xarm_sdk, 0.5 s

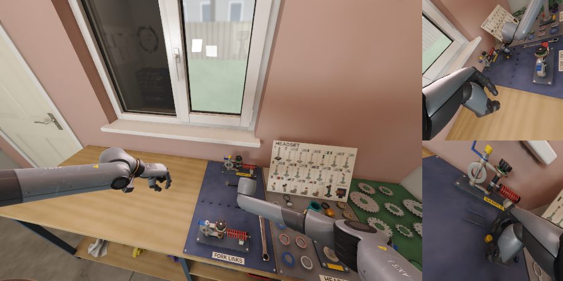R 649 -98 16, 1 1 -100, 95 -30 1, 10, tips 18 28 107, 26 65 109, 6 44 75, -13 40 66. L 468 267 232, 0 -1 -100, -73 68 -1, 3, tips 17 -32 123, 25 -60 125, 6 -44 75, -13 -40 66. Base. Camera 137 13 728, 81 12 -58, 15 -99 0
right.set_servo_cartesian([648.5, -98.3, 16.3, 179.6, -0.5, 72.5])
right.set_gripper_position(88)
right.move_thumb(17.8, 27.8, 107.5)
right.move_index(25.6, 64.5, 109.1)
right.move_middle(5.6, 43.9, 75.2)
right.move_ring(-13.1, 40.3, 66.4)
left.set_servo_cartesian([468.5, 267.0, 231.8, -179.5, -0.2, -133.0])
left.set_gripper_position(28)
left.move_thumb(17.0, -32.4, 123.2)
left.move_index(24.7, -60.2, 124.6)
left.move_middle(5.6, -43.9, 74.6)
left.move_ring(-13.1, -40.0, 66.4)
base.move(0.0, 0.0, 0.0)

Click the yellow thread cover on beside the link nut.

right.set_servo_cartesian([649.3, -97.2, 1.0, 179.4, 0.0, 73.0])
right.set_gripper_position(90)
right.move_thumb(17.7, 27.7, 107.5)
right.move_index(25.5, 64.7, 109.2)
right.move_middle(5.6, 44.6, 74.7)
right.move_ring(-13.3, 40.2, 66.2)
left.set_servo_cartesian([468.7, 267.0, 231.9, -179.5, -0.2, -133.0])
left.set_gripper_position(33)
left.move_thumb(17.1, -32.8, 123.4)
left.move_index(25.1, -60.2, 124.7)
left.move_middle(5.6, -43.9, 74.7)
left.move_ring(-13.2, -40.2, 66.1)
